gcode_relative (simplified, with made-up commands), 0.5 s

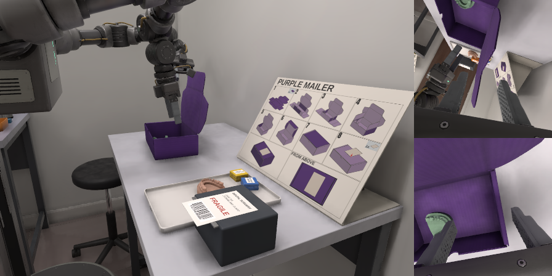R 472 -51 135, 18 0 -98, -6 -100 -1, 80. L 590 190 241, -15 -81 -57, 98 -7 -17, 44. Base. Camera 221 -893 330, 39 87 -29, 92 -40 0

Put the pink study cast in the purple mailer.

T1 G91 G1 X6.7 Y-116.7 Z-5.1 A-0.1 B-4.6 C1.6 S79.9
